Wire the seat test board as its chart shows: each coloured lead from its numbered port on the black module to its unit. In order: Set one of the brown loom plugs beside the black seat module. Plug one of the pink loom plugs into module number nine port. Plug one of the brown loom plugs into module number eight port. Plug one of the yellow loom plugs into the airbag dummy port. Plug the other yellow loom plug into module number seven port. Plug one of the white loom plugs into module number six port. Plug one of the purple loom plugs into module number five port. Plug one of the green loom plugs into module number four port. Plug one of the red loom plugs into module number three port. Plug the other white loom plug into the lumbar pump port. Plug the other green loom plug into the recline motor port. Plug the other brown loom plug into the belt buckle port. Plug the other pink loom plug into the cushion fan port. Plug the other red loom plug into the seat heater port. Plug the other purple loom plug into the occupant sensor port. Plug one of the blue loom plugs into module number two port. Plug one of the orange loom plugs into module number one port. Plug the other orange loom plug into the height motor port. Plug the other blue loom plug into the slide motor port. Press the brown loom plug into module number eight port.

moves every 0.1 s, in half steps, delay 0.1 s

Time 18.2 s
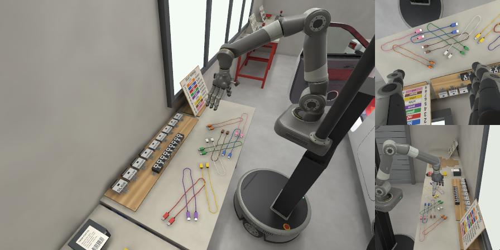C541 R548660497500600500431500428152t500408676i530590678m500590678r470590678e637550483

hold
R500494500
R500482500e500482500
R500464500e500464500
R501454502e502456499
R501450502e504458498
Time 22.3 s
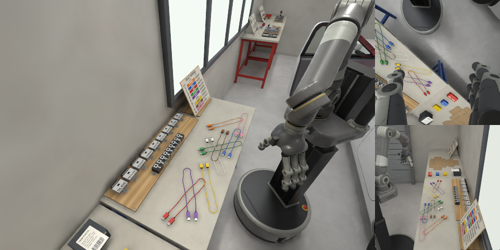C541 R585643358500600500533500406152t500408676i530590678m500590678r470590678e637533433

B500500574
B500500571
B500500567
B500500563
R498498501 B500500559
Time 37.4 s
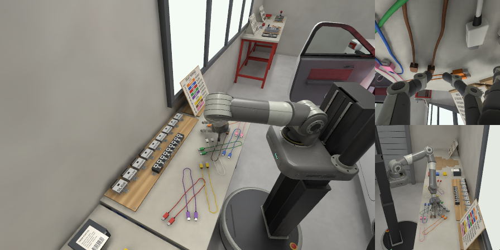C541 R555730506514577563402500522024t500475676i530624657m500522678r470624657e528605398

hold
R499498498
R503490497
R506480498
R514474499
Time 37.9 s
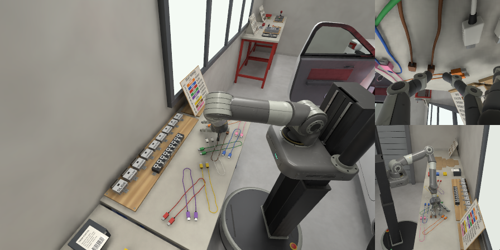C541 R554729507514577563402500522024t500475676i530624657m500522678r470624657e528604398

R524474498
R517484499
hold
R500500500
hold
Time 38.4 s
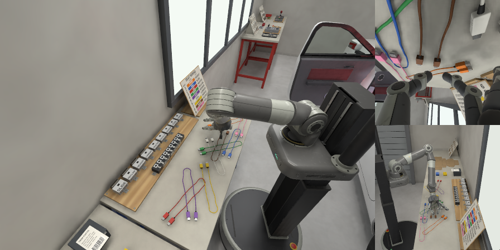C541 R558725506514577563402500522024t500475676i530624657m500522678r470624657e529600398

hold
R500514500500492500500
R500530500500484500500
R502540499500486500500
R502540499500490500500
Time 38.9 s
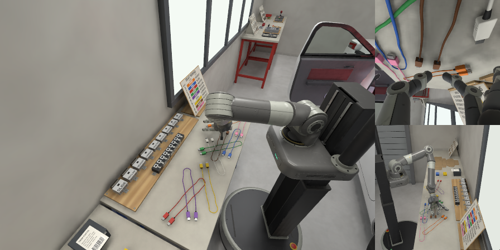C541 R558727506512577563402500518024t500475676i530624657m500522678r470624657e528605396

R500526500
hold
hold
R500502500t500504500m500496500
Rt500505500
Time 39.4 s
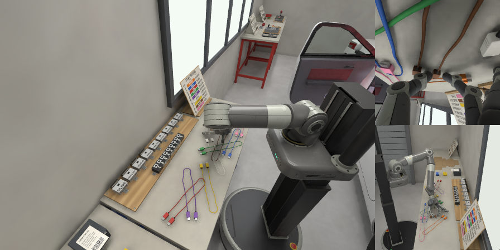C541 R558733506508577564401501512023t500475676i530624657m500522678r470624657e527613394

Rm500495500
Rt500505500m500495500
Rt500505500m500495500
Rt500505498i500499502m500494497r500499501
Rt500509496i500494505m500487494r500494505
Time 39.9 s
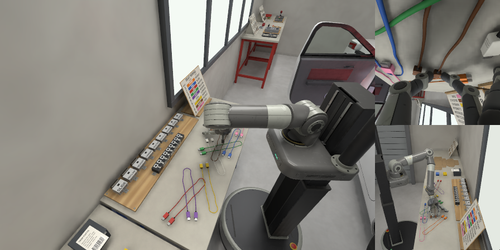C541 R558733506508577564401501512016t500478676i530624657m500518678r470624657e527613394

Rt500513494i500493506m500481491r500493506
Ri500490508r500492506
Rt500513495i500490508r500492506
Ri500490508m500482493r500492506
Ri500491507r500492505
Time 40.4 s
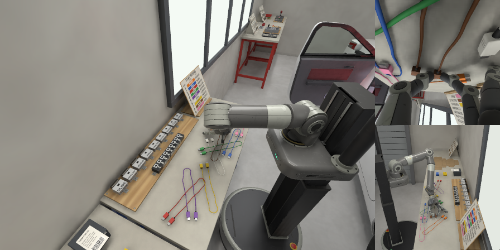C541 R557733506506577564401499511013t500480675i530618663m500516677r470616664e527613394

R506502501500500497500i500491506r500492505
Rr500492505
Ri500492506r500492505
R503500500r500492505
R503480500r500492504
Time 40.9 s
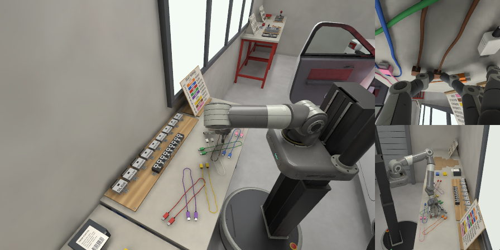C541 R558733506505577564401498511013t500480675i530615665m500516677r470605671e527613394

R501456502
R496432498496494495500e514420501
R489412493491488495500t500512496m500484494r500497501e527388511
R484410490489486493500t500510496m500486495e539370517
R481420489491486495500t500512496m500484494e549372522
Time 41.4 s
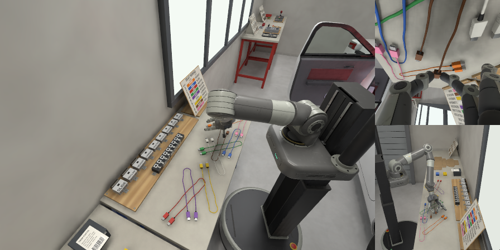C541 R556719505505579561400501506013t500480675i530608670m500516677r470596676e530596395

R478424489490486498500t500513495m500482492e561374531
R479430486490486498500e570380533
R479436486492486496500e576390534
R477442485492488496500m500482493e584398540
R473444483490488498500
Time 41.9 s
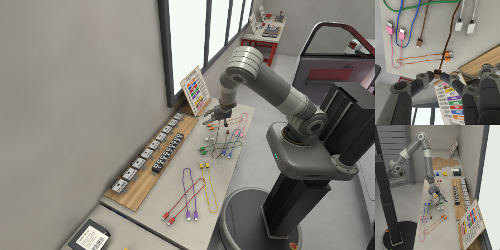C541 R551698501499584555400505491012t500480675i530608670m500516677r470594676e547563402

R468442480492488499500
R464442475493488498500
R460444470492486496500e601438545
R449438462489482499500e600448538
R438432449487478500500
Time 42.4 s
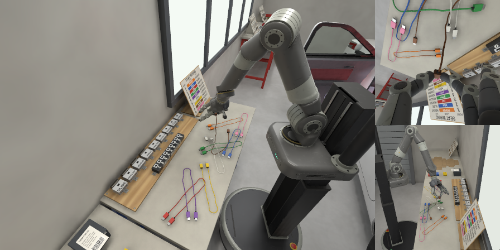C541 R542683495495588548403506478013t500480675i530608670m500516677r470594676e575540415

R432432439487476500500
R431442430489476499500
R429456421489476499500
R430466417487476500500
R440476423488480502500
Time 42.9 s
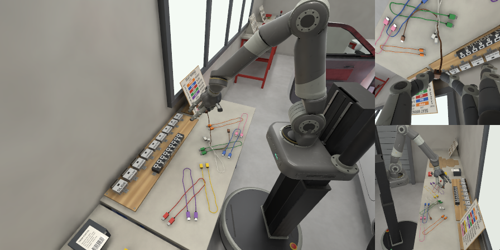C541 R523666477486592537410504457013t500480675i530608670m500516677r470594676e593532416

R452484434491484502500
R464492452493490501500
R479496471496496501500t500511496m500485494
R489498486498498501500t500512495m500483493
Rt500513495m500482493
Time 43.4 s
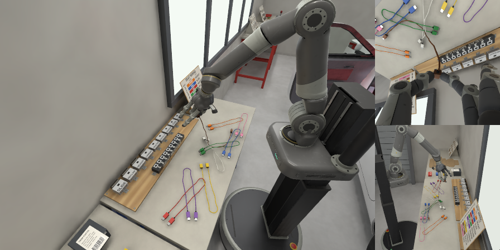C541 R512662462481594529416500445013t500480675i530608670m500516677r470594676e594532414

hold
hold
hold
hold
hold
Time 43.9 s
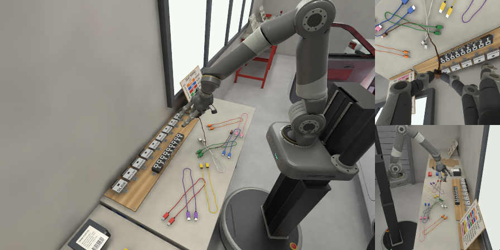C541 R511661461481594529416500445013t500480675i530608670m500516677r470594676e594532414

hold
hold
hold
hold
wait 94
R492508491504490502500
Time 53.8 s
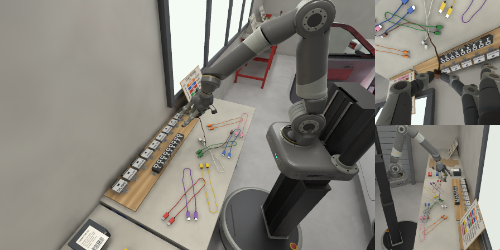C541 R511661461481594529416500445013t500480675i530608670m500516677r470594676e594532414

R484520480508480507500
R475530472513470510500
R468536464516462513500
R474530467512466511500
R485520479506478508500
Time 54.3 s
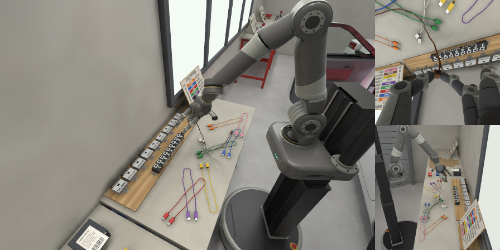C541 R505668455468589531430500428012t500480675i530608670m500516677r470594676e591533412

R491512486502486506500
R491510489504488505500t500511496m500487495
R492510491504490505500t500507498m500493498
R491510489503490503500t500506498m500494499
R491510489503488503500m500493498
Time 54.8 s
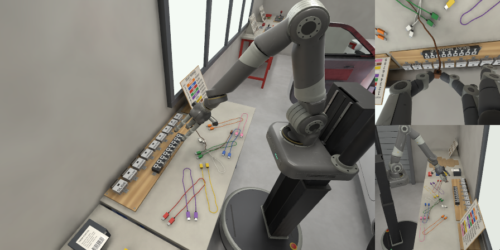C541 R502672451459586530442500418013t500480676i530608670m500516677r470594676e586534406

R492514491503488503500
R491512489504488505500e469520427
R486518483503480507500e457534412
R477526475505470509500e447544419
R473534473506464511500t500507497m500490496e443546446
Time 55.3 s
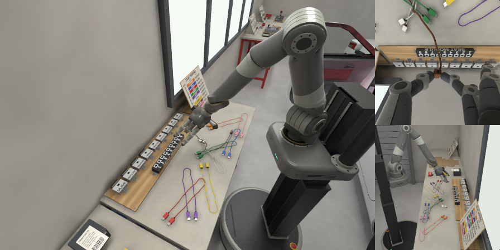C541 R499676447451584525454500411014t500480676i530608670m500517678r470594676e578539391

R472544471506458513500m500491497e431554466
R472556471506450513500t500508497m500489496
R473564473504446512500t500509497m500487495
R474568475502446512500t500510496m500485494
R480572478499444508500t500511496m500483493
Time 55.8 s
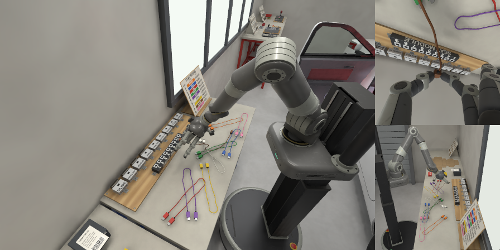C541 R491689438436577505495503400013t500481675i530608670m500517678r470594676e558556382

R482574478499444506500t500513495m500481492
R481574479500444503500
R481574479500444500500m500481492e440584546
R482574481502444499500e448586537
R483574485503448497500e457584532
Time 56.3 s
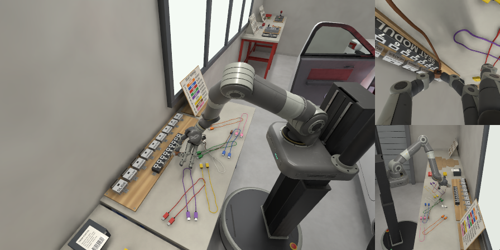C541 R485709431440575472547504412012t500481675i530608670m500517678r470594676e538578394

R486572489503458497500
R491568492503472497500
R497552497502486499500
R500536497
R500526500t500511496m500483494
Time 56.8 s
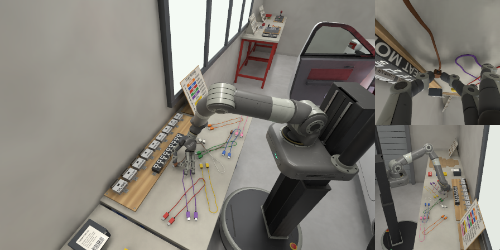C541 R482728428454577455574505433012t500481675i530608670m500517678r470594676e529597400

R501522502t500507497m500489496
R501518502t500508497m500488495
R502516499t500507498m500489496
R503514497t500503499i500499501m500496499
Rt500499500i500499500m500501500
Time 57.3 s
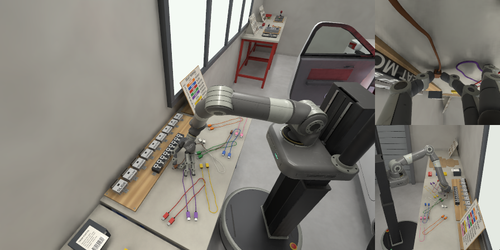C541 R482732428456577454574502433013t500481675i530610669m500517678r470594676e528600402

Rt500498500m500502500
Rt500497500m500503500
R502512496t500497500i500502499m500503500
hold
R503512497t500499500
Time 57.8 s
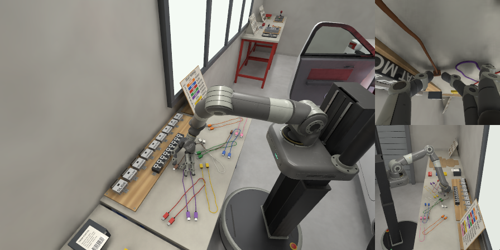C541 R482732428457577453574501433018t500478676i530609670m500520678r470594676e528600402

hold
hold
Ri500499500
R505500496
R506478498506496508500
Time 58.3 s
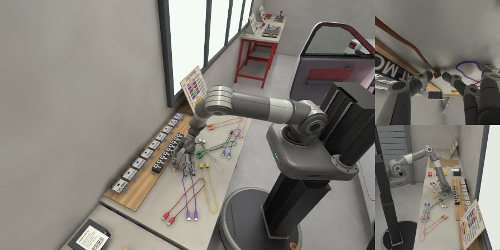C541 R482732428457577454574501432022t500477676i530610669m500521678r470594676e528600402

R519458511503494507500i500502499e508472491
R553450534502490506500i500507495m500501500r500506497e509466514
R582458554501488502500i500510493r500515492e507470538
R594470563500486500500t500499500i500507495r500520489e506484555
R600482566500486500500i500513490r500520488e503498557
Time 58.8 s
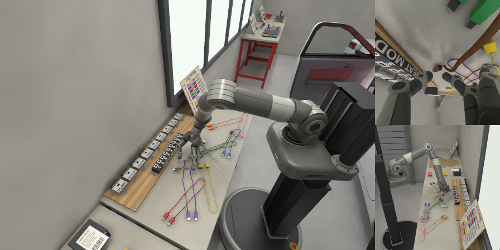C541 R493722435458577452578504438022t500477676i530608670m500522678r470600674e530593405

R601486565497486500500i500510492r500516489
R601486565497486500500r500510492
R601486568499486498500i500505496r500505495
R601488565500486497500i500505496r500503497
R601488565499486498500i500505496r500504496e506518562
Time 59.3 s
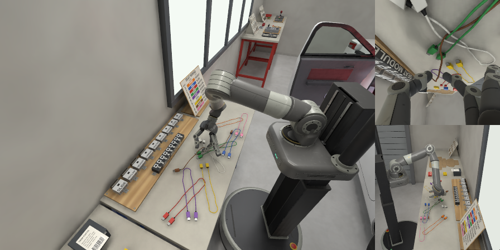C541 R521718453464577447586504449023t500476676i530617664m500522678r470621660e532593422

R601486565497486497500i500505495r500505496e509524565
R600486566497488497500i500504496e513522567
R600488563499488498500i500504496r500504496
R600488563499486498500r500501499
R600486563500486497500
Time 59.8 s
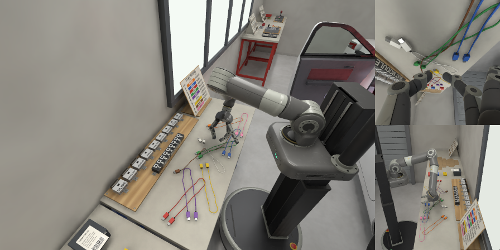C541 R549714470472577442591503459023t500476676i530620661m500522678r470624657e535599441

R598486564500486497500
R598486564499486498500e530530569
R598488564499488498500i500505496e533532566
R600492563500488497500e537532565
R599498562500486497500e543534566
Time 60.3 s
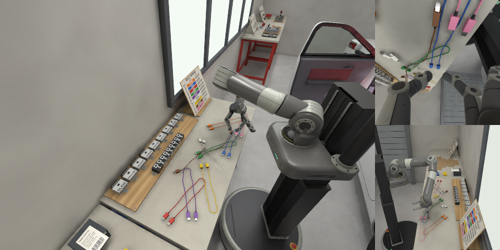C541 R575710486480577439596501471023t500476676i530621660m500522678r470625657e543606460

R584516553499488498500i500501499e538544557
R553546534499490498500
R524558517502494499500
R505548503
R500528500502498499500
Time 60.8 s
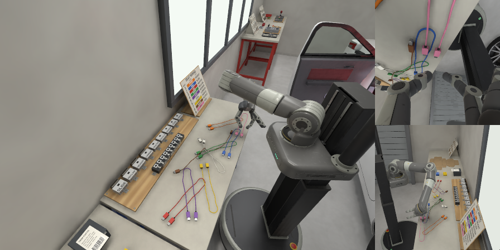C541 R596717500488576436598500481023t500476676i530625656m500522678r470624657e553618474

R500512500
hold
R499500498
hold
hold
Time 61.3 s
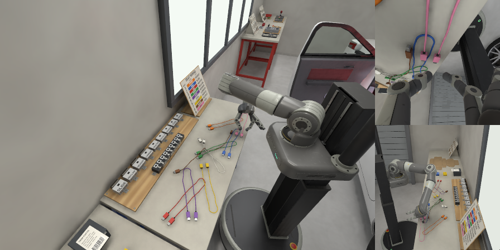C541 R596721500489577437598500482023t500476676i530625656m500522678r470624657e553621474

R501510502
R505520503
R507526505
R507528505
R503526503
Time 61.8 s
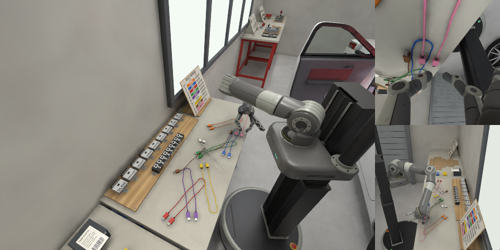C541 R597725501489576437598500482023t500476676i530625656m500522678r470624657e554624475

R500522500
R500516500
R500510500
hold
hold
